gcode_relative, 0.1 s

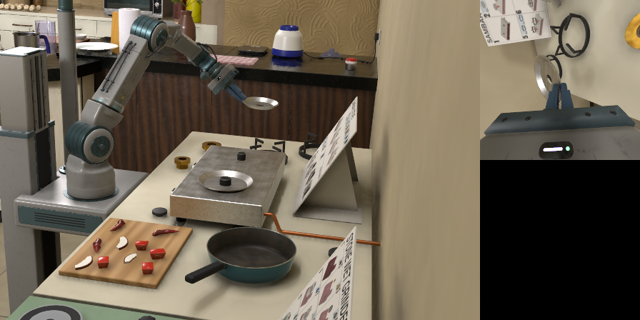R 410 520 190, 77 -5 -64, -64 5 -77, 4. Base. Camera 862 -1668 719, -19 93 -32, 98 22 4

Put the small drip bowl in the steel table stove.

G91 G1 X-10.9 Y-19.7 Z15.9 A-0.1 B-0.1 C-3.6 S0.5
